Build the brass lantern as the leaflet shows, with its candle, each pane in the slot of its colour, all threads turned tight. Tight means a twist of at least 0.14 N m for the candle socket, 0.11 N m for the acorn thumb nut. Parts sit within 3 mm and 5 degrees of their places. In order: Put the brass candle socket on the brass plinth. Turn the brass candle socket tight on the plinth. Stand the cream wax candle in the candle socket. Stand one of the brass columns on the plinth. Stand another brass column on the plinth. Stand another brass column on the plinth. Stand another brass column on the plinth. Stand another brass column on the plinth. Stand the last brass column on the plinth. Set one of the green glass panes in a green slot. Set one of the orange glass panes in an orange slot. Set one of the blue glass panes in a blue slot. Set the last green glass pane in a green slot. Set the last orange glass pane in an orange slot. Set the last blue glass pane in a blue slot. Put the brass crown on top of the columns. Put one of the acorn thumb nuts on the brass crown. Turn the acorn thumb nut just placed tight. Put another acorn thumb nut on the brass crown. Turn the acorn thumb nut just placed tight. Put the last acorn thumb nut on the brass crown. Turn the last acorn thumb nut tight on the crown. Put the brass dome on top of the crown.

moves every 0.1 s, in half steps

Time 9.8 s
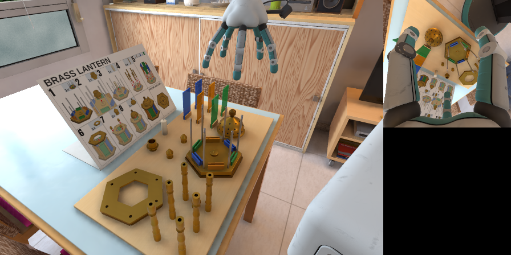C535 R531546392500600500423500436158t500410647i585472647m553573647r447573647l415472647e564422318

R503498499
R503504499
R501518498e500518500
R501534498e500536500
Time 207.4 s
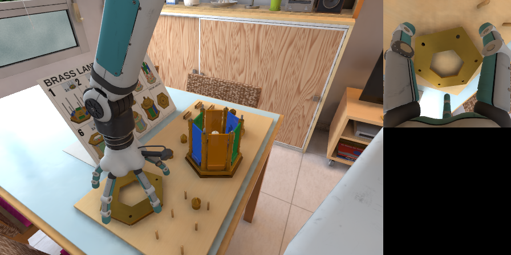C535 R461609341500600500415500448158t500404643i591471643m556578643r444577643l409470643e514463316

R502522501
R503524499t500502501i498500501l501501501
R503518499t500506503i494502503m498497502r502497502l505502503
R502510501t500509503i491503503m496494504r504494504l508503503
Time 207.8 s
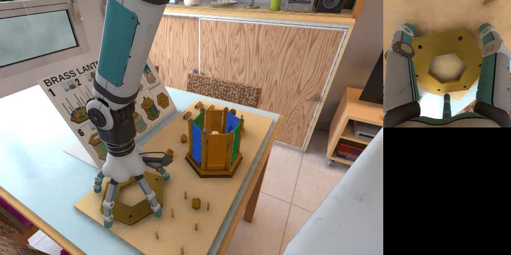C535 R461614341500600500415500448158t500406644i589471644m556577643r444577643l410471644e512466317

R502504501t500510502i490503502m494492503r506492503l510503502
Rt500504501m494492502r506492502l504501501
Rt500494498i494502501l497499500
Rm497495501r502498501l497498500
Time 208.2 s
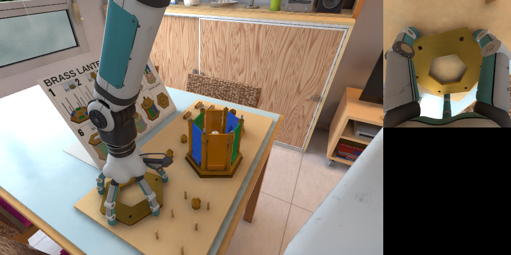C535 R461615341500600500414500448158t500410645i581474646m550569646r449569646l413473645e511467317

Rt500502501i490503503m495492503r506492503l514504504
Rt500512504i481507504m489485504r512484504l525508505
Rt500517505i473509504m484478504r517478504l531510505
Ri473509504
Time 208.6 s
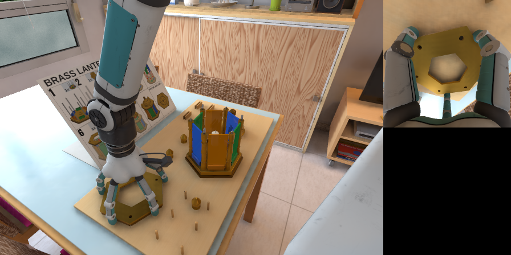C535 R460615341500600499415499448153t500411646i580474647m549566647r451567647l416474646e511467317

Ri473509504r515479504l529508505
hold
R503498499r515478504
R503488499
R504470500
R502438501
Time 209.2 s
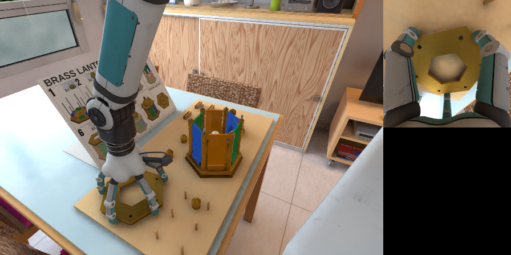C535 R461613341500600500415500448152t500411646i579474647m548565647r452567647l416474646e513465317

R503412499
R503394499
R504388502m485482503r514479504l530507505
R509390505500498500500
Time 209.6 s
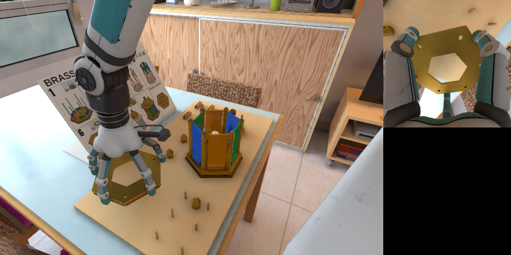C535 R461593341500600500415500448152t500410646i579474647m548565648r451567647l416474646e522453312

R518396510500494500500
R541416525498488499500
R567438541498486499500
R582458550500484500500
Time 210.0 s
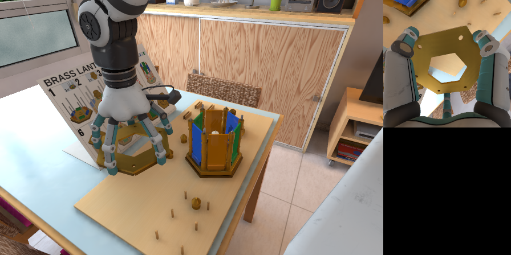C535 R469575346500600500419499442152t500410646i579474647m548565648r451566647l416474646e535443310

R589470551501482498500
R590478552501480498500
R589478553500480500500
R591478554500482500500i473508504l531506505
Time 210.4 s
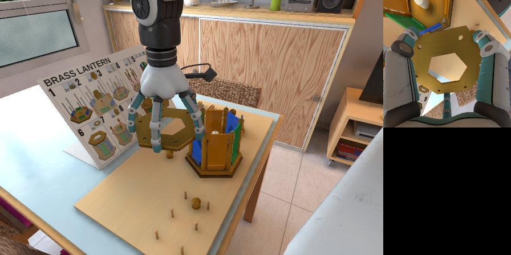C535 R487571358499600500428499431152t500410646i579474647m548565648r451566647l416474646e546438311

R591478554501482498500
R589478553501482498500
R588478552501484498500
R583494548501488498500
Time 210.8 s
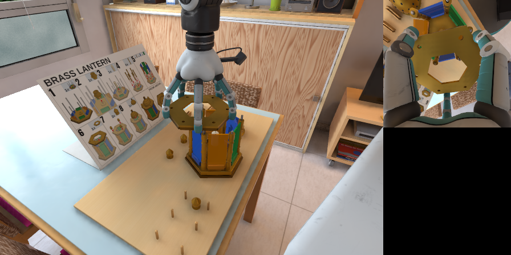C535 R506567369500600499437499422152t500410646i579474647m548565648r451566648l416473646e555436312

R570510543501490498500
R545526527
R518530510
R504518500
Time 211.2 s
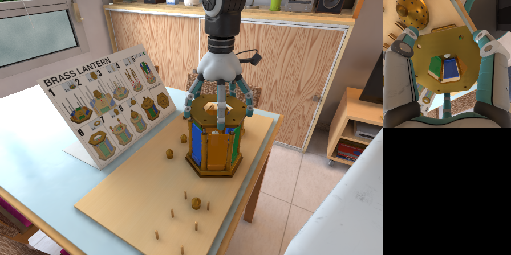C535 R516571375500600499441500419152t500410646i579474647m548565648r451566648l416473646e557437316

R501502498502500501500
hold
hold
hold
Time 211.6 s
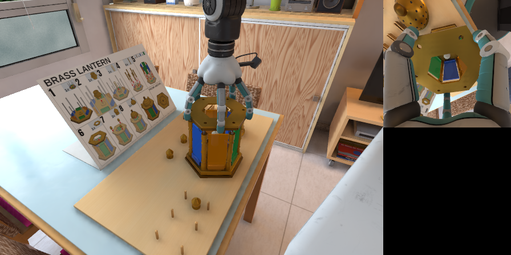C535 R516573375500600500441500419152t500410646i579474647m548565648r451566648l416473646e556437317

hold
Ri473508503m487482503r513480503l532506505
hold
R500494500498500499500
R500500500
R501508498
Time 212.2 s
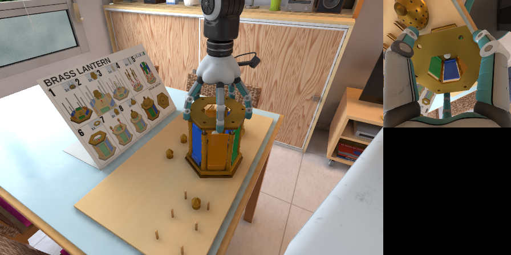C535 R516573375500600499441500419152t500410646i579474647m548565648r451566648l416473646e556437317

R502514496
R503516499
R503510499
hold
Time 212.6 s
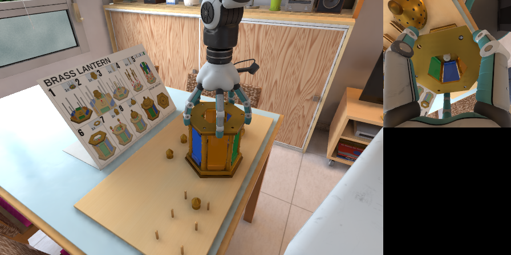C535 R516577375501600499441500419152t500410646i579474647m548565648r451566648l416473646e554439319

hold
Ri473507503l533505505
hold
R502500501
R502508501
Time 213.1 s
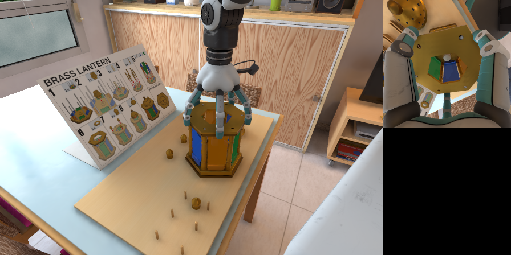C535 R516578375500600499441500419152t500410646i579473647m548564648r452566648l417473646e554439320

R503514499t500507502i486504503m493492502r506490502l516502504
R502510501t500500501i499500500m499500500r499500500l499500500
R502502501t500499500i501500500m500501500
Rr500500501
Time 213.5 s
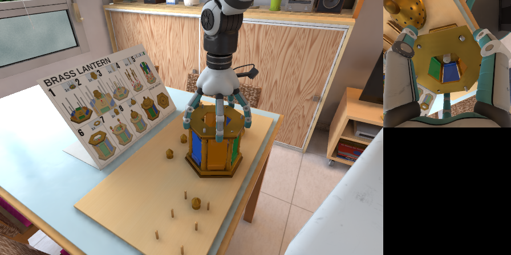C535 R516580375500600499441500419156t500408645i581473646m549566647r450567647l414473646e553440321

Rt500499500i500500501m500500501r500500501l500500501
Ri500500501m500500501r500500501
Rt500496498i504498500m503504500r497504499l496498498
Rt500495497i510497497m507510496r494508496l494497496
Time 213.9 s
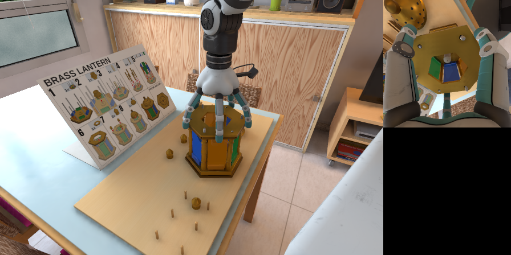C535 R516580375500600499441500419158t500405644i585472646m552569647r449570647l413472645e553440321

Rt500497498m506510496r494508496l495498497
Ri505499498m503506497
Rt500501500i501500499
Rm500501499
Rr500501499
R503496499
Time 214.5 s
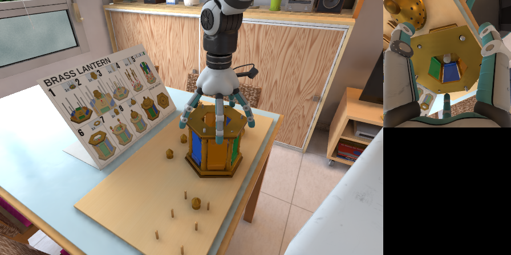C535 R516580375500600499441500419158t500404643i591470644m556577644r444577644l409470643e553440321

R503482499
R503466499
R500454500
R498454504500498500500t500502502i496502502m499498501r500499501l502501501
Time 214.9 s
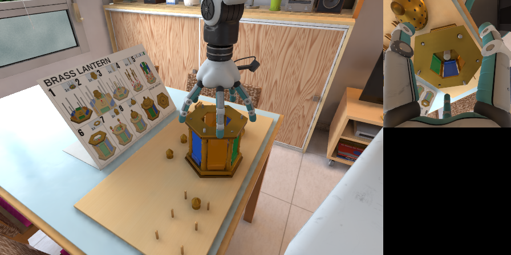C535 R516574375500600499441500419158t500404643i591470644m556577643r444577643l409470643e556438318

R491464509498496499500t500506504i493503503m497495503r502497503l505502503
R483480514498494499500t500509503i490503502m495493503r505494503l508503503
R481492517498494499500t500511502i490503502m494491503r506492503l510503503
R481498517499494497500t500508500i491503500m494492501r507491501l509503501
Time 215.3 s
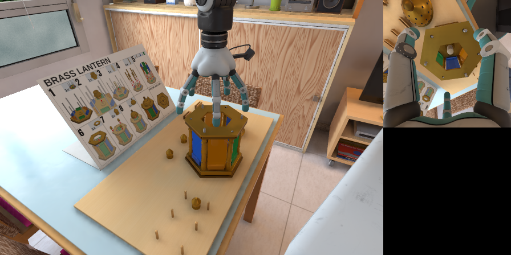C535 R513569378501600499444499417158t500411647i582473646m552572646r447573646l415472646e555438317

R482500515499494497500i491503500m494492500r506492500l509503500
R482498515500494500500t500502500i490503500m494492500r506492500l509503500
R484498516498494499500t500504500i490503500m494492500r506492500l510503500
R482498515499494497500t500507500i490503500m494492500r506492500l510503500
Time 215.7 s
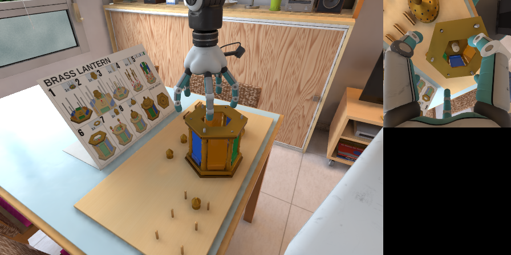C535 R508569382503600498448499415137t500419647i569477647m544560647r456561647l428477647e552440321

R481500517499494497500t500509500i490504500m493491500r506491500l511503500
R482500515499494497500t500510500i489504500m493491500r506491500l511504500
R482500515498494499500t500509500i489504500m493491500r507491500l511504500
R481500517498494499500t500509500i489503500m493491500r507491500l511504500
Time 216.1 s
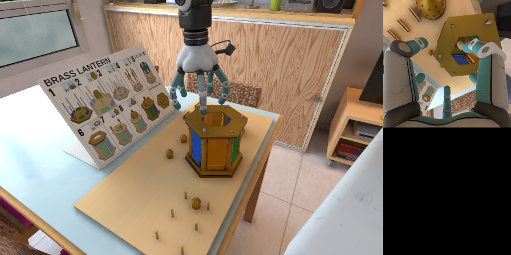C535 R504570385505600497452500412111t500431647i556482646m536549647r463550647l442481647e549443324

R481498517498494499500t500509500i489503500m493491500r507491500l511503500
R482500515501494498500t500509500i489503500m493490500r507490500l511503500
R482500515501492498500t500509500i489504500m493490500r507490500l511503500
R482500515498492499500t500509500i489504500m493490500r507490500l511504500
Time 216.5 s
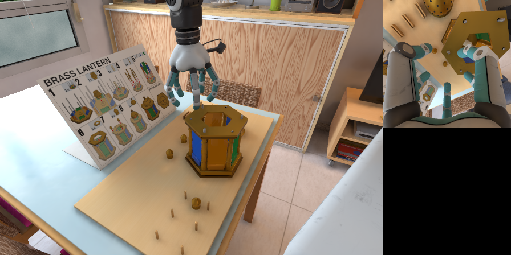C535 R500570389507600497456500410085t500443647i543486647m527538647r472539647l455485647e545446327

R481498517498494499500t500510500i489504500m493491500r507491500l511504500
R482500515499494497500t500511500i489504500m494491500r507491500l511504500
R482498515499494497500t500511500i489504500m493491500r507491500l511504500
R482500515498494499500t500511500i489503500m493490500r507490500l511504500
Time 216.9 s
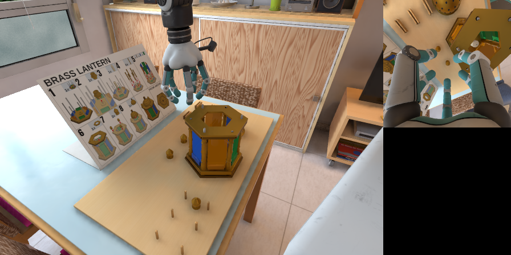C535 R495570392509599496461499408058t500456647i530490647m519527647r480528647l468490647e542449330

R483500518498494499500t500511500i495501500m497495500r504494500l505502500
R484504516498494499500t500511500i496501500m497495500r503495500l505502500
R484506516498494499500t500511500r502496500l504501500
R485508515499494497500t500503499i498501499m499498499r501498499l502500499
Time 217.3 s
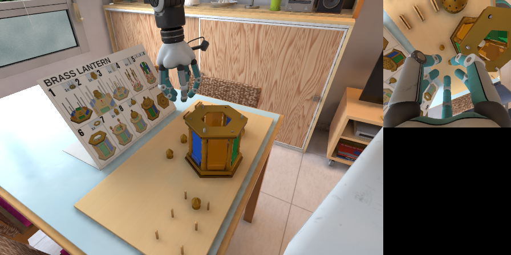C535 R492571396510599495464498407040t500468647i524492647m515521647r484521647l474492647e539453333

R485510515499494497500t500504498i492503497m495493497r505493497l509503497
R486518513498494499500t500502500i499500500m499500500r501499500l501500500
R489528512498494499500t500503501
R492536510498494499500t500503501i503499501
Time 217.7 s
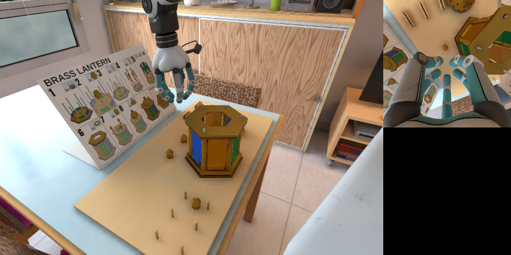C535 R488575399512599494469498405031t500473646i521493646m513518646r487518646l478493646e535458337

R498542504500496500500t500503499i496502498m497496498r503496498l505502498
R503542499t500502500i501500500m501500500r499501500l499500500
R506542497l499500500
R509542496r498503501
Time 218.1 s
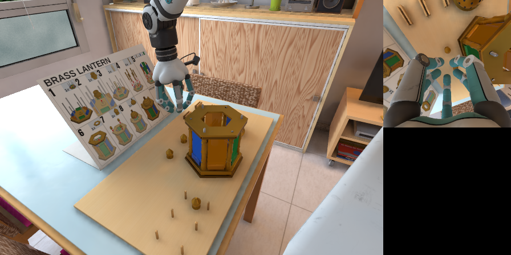C535 R488585399513599494471498404029t500476646i521493646m513518646r487518646l478493646e533463340

R508542498
R508542498
R509542496
R509542496
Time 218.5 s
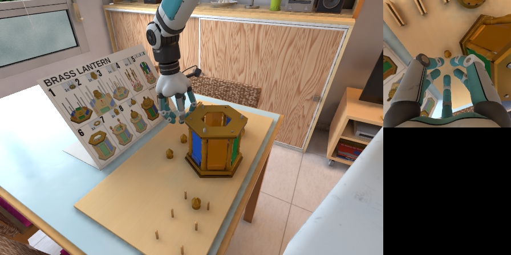C535 R489594399513599494471498404031t500476647i522493646m514519647r486519646l478493646e531467342

R508542498
R508540498
R506536497
R505526498
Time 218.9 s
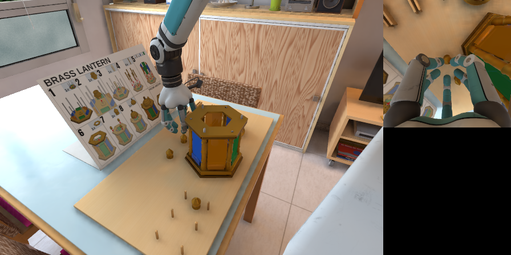C535 R490603398513599494471498404031t500476647i522493646m514519647r486519646l478493646e529471345

R504514497
R503502499
hold
hold
hold
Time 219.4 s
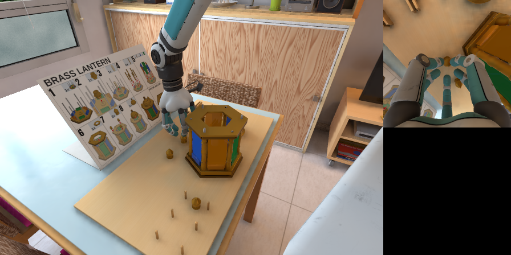C535 R490605398513599494471498404031t500476647i522493646m514519647r486519646l478493646e529472345

R503506499
R505516498
R505526498
R505530498t500502500i499500500m499499500r501499500l501500500
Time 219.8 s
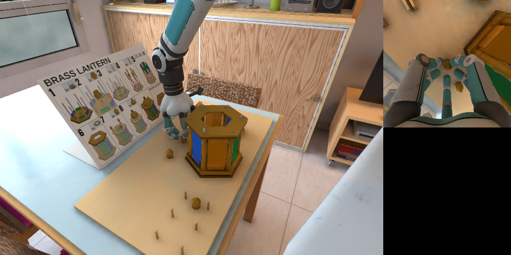C535 R491609398513599494471498404031t500476647i522493646m514519647r486519646l478493646e528474346

R505524498t500505500i496501500m497496500r503496500l504501500
R505512498t500505500
Rt500505500i496501500m497496500r503496500l504501500
R503500499t500505500i496501500m500500499r503496500l504501500
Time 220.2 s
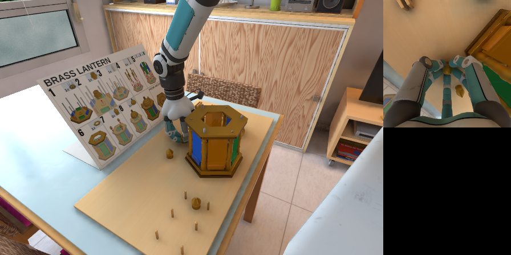C535 R491612398513599494471498404022t500482647i519493647m512516647r488516647l481494646e528476347

Rt500505500i501500500m500500499r503496500l504501500
Rt500500499r501500500l504501501
Rt500499499r500500499l504502500
Rl505502500
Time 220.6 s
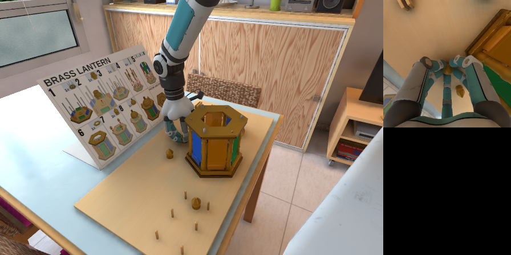C535 R491612398512599494471498404022t500482647i520493647m513517647r489515647l485495648e528476347

Rt500505498i495502498m498497498r503495497l504501497
Rt500509497i491503496m495493496r506491496l508503495
Rt500509496i490503495m494491495r507490495l509503493
Rt500507497i492502496m494493496r506492496l508503495
hold
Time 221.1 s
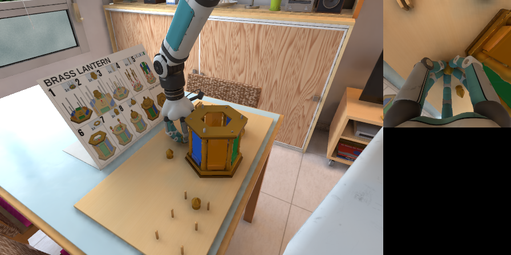C535 R491612398512599494471498404019t500484647i519494646m512517646r491513647l486495646e528476347

Rl507502496
Ri492503496
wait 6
Rr506492495l506502497
hold
hold
hold
hold
hold
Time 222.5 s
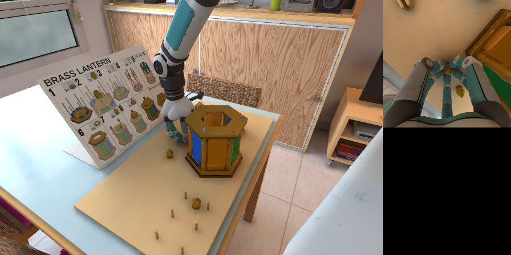C535 R491612398512599494471498404019t500484647i519494646m512517646r490513647l486495646e528476347

R500482500
R496462503
R493428505
R490398506
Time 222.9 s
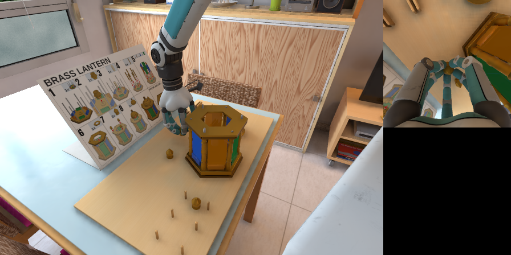C535 R490602399512599494471498404019t500484647i519494646m512517646r490513647l486495646e529472345

R487378507500498500500t500508496i491503496m494491496r507490494l507503497
R491374504500496500500t500509495i490503495m494490495r508489493l508503496
R513382493498484499500t500510495i488504494m493490494r509488492l509504495
R543398480498472499500r509489492
